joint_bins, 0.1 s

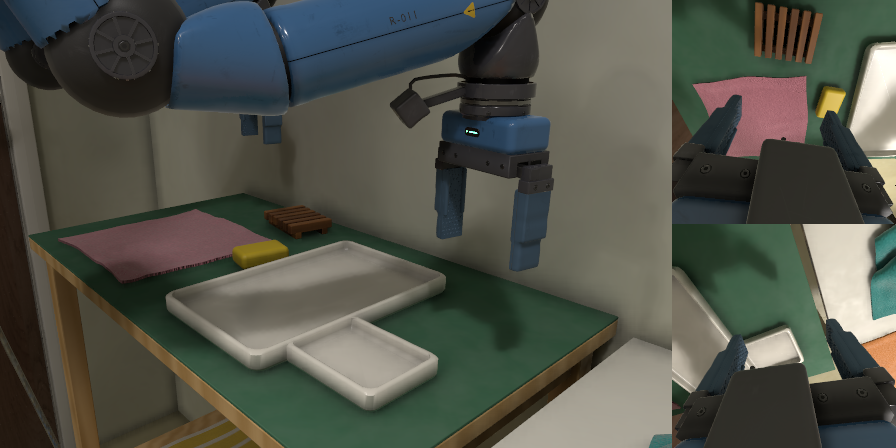R joints 8 20 83 0 -104 -8, 553 -279 138, 0 0 -100, 0 -100 0, 94. L joints 2 17 97 0 -114 -3, 524 228 182, 0 0 -100, -2 -100 0, 94. Torso joints 805. Base. Camera 163 -678 322, 46 83 -30, 87 -49 0

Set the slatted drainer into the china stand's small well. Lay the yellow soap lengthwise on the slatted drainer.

120 124 132 128 128 136 190 129 127 127 130 132 114 255 128 128 128 128
